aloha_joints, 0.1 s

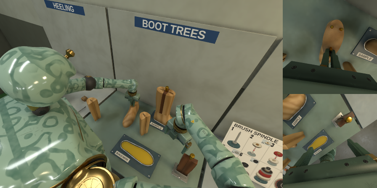R joints 104 56 -105 116 -117 98 -139, 407 -255 321, 1 1 -100, -21 -98 -1, 110. L joints 62 24 -73 61 93 -96 -93, 544 203 124, 0 0 -100, 40 -92 0, 7. Torso joints 455. Base. Camera 49 -352 917, 54 51 -67, 70 -71 3
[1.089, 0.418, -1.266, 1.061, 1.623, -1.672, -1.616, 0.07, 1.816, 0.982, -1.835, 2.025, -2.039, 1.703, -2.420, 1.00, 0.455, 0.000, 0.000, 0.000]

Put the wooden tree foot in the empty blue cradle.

[1.101, 0.439, -1.265, 1.107, 1.645, -1.705, -1.571, 0.00, 1.816, 0.984, -1.834, 2.028, -2.039, 1.704, -2.419, 1.00, 0.455, 0.000, 0.000, 0.000]
